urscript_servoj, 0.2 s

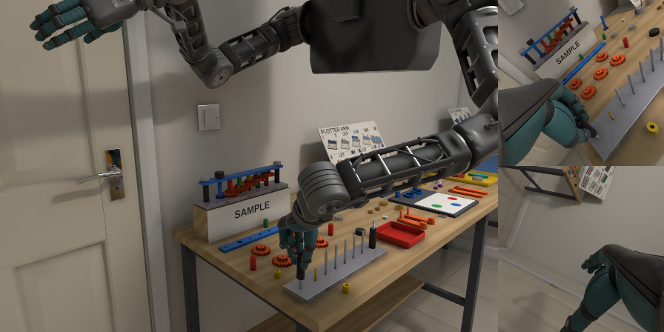R joints 63 11 -46 79 0 -80 -29, 744 -135 534, 53 -72 -44, 75 64 -15, 96, tips 15 -12 123, 21 106 124, 4 106 125, -13 107 122. L joints 27 33 -53 81 82 -70 -85, 413 131 82, -4 -1 -100, 33 94 -2, 11, tips 15 -33 124, 24 -60 126, 6 -58 124, -10 -42 58. Torso joints 634. Base. Camera 923 579 451, -62 -75 -23, -77 64 -2
servoj([1.1015, 0.1851, -0.7966, 1.3839, -0.0051, -1.3897, -0.5116]) # right
rq_move(0) # right
set_thumb([0.015, -0.012, 0.123]) # right
set_index([0.021, 0.106, 0.124]) # right
set_middle([0.004, 0.106, 0.125]) # right
set_ring([-0.013, 0.107, 0.122]) # right
servoj([0.4662, 0.5817, -0.9250, 1.4053, 1.4348, -1.2273, -1.4860]) # left
rq_move(227) # left
set_thumb([0.015, -0.033, 0.124]) # left
set_index([0.024, -0.060, 0.126]) # left
set_middle([0.006, -0.058, 0.124]) # left
set_ring([-0.010, -0.042, 0.058]) # left
set_torso([0.634])
set_base([0.000, 0.000, 0.0000])

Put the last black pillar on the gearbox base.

servoj([0.4575, 0.5500, -0.9315, 1.3332, 1.4282, -1.2021, -1.5376]) # left
rq_move(255) # left
set_thumb([0.015, -0.038, 0.123]) # left
set_index([0.023, -0.055, 0.124]) # left
set_middle([0.006, -0.057, 0.124]) # left
set_base([0.000, 0.000, -0.0001])
